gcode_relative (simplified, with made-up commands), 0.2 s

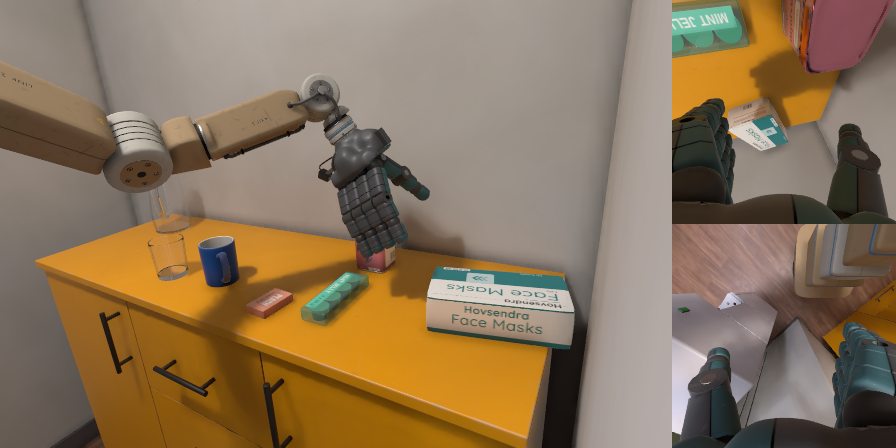R 291 -336 248, 0 0 -100, 0 100 0, 156, tips 0 -96 181, 43 93 184, 14 93 184, -14 93 184, -43 93 184. L 685 483 161, 50 -25 -83, 70 68 22, 156, tips 0 97 180, 43 -93 183, 14 -93 183, -14 -93 183, -43 -93 183. Camera 423 -220 396, 18 93 -32, 97 -21 -8

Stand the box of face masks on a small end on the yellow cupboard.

T1 G91 G1 X-0.4 Y-0.1 Z0.1
T2 G91 G1 X22.4 Y-42.0 Z-10.0 A-4.6 B1.7 C5.3 S156.4
